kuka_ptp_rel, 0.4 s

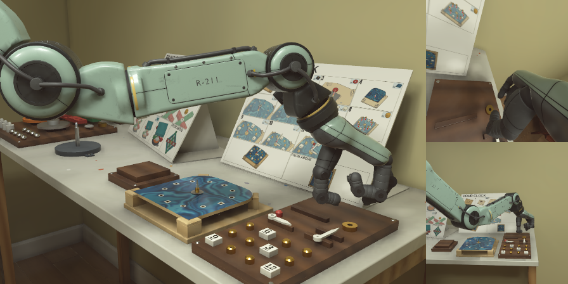R joints 7 39 59 -7 -62 12, 825 -89 879, 0 1 -100, 96 -29 0, 20, tips 22 29 129, 23 84 130, 8 53 89, -13 49 80. Torso joints 677. Camera 397 -686 1164, 29 93 -24, 95 -30 0

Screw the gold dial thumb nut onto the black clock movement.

PTP_REL {A1 0.09, A2 0.24, A3 -6.01, A4 -0.38, A5 5.76, A6 0.73}
GRIP(20.1)
